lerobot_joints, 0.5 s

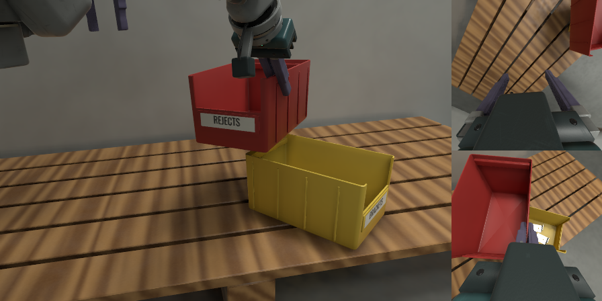R joints 66 55 -84 116 -147 61 -113, 447 -179 381, 67 9 -74, 11 -99 -2, 3. L joints 87 35 -67 95 90 -111 60, 355 149 497, 0 0 -100, 0 -100 0, 80. Torso joints 25. Camera -76 -444 501, 74 56 -37, 58 -81 -5
{"right_j1.pos": 65.8, "right_j2.pos": 54.8, "right_j3.pos": -83.9, "right_j4.pos": 115.5, "right_j5.pos": -146.9, "right_j6.pos": 60.9, "right_j7.pos": -112.6, "right_grip.pos": 3, "left_j1.pos": 87.3, "left_j2.pos": 34.7, "left_j3.pos": -67.3, "left_j4.pos": 95.3, "left_j5.pos": 89.8, "left_j6.pos": -111.2, "left_j7.pos": 60.2, "left_grip.pos": 100, "t1.pos": 24.7}

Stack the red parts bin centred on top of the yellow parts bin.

{"right_j1.pos": 62.6, "right_j2.pos": 67.3, "right_j3.pos": -82.0, "right_j4.pos": 113.2, "right_j5.pos": -147.0, "right_j6.pos": 54.9, "right_j7.pos": -110.5, "right_grip.pos": 0, "left_j1.pos": 87.4, "left_j2.pos": 34.6, "left_j3.pos": -67.3, "left_j4.pos": 95.2, "left_j5.pos": 89.7, "left_j6.pos": -111.2, "left_j7.pos": 60.1, "left_grip.pos": 100, "t1.pos": 24.8}
